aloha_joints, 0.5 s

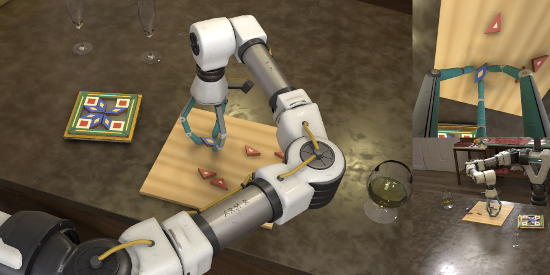R joints 100 38 -83 84 -91 97 54, 622 -139 847, 0 0 -100, -99 13 0, 35, tips 0 -24 199, 21 12 200, -20 12 199. Torso joints 212. Base. Camera -238 -502 1820, 64 28 -72, 40 -92 0
[1.744, 0.660, -1.447, 1.464, -1.593, 1.689, 0.936, 0.20, 0.000, -0.024, 0.199, 0.021, 0.012, 0.200, -0.020, 0.012, 0.199, 0.212, 0.000, 0.000, 0.000]

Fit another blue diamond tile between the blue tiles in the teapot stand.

[1.744, 0.660, -1.447, 1.464, -1.593, 1.689, 0.936, 0.06, 0.000, -0.017, 0.199, 0.014, 0.007, 0.200, -0.013, 0.008, 0.199, 0.212, 0.000, 0.000, 0.000]
